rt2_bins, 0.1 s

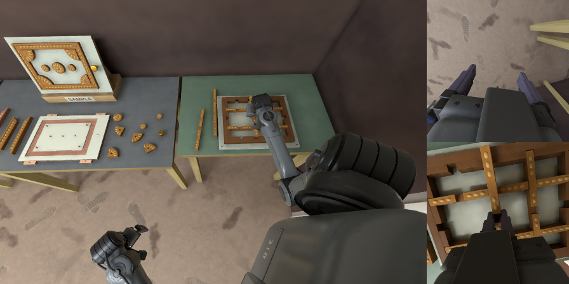R 296 -620 878, 12 -35 -93, -82 -56 10, 17. L 431 168 827, 0 0 -100, 0 -100 0, 94. Base. Head -58 64. Camera 193 -52 1637, 24 -37 -90, -84 -54 0

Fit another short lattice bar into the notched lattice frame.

0 128 128 127 128 128 128 255 128 128 128 128 128 128 0 128 128 128 128 128
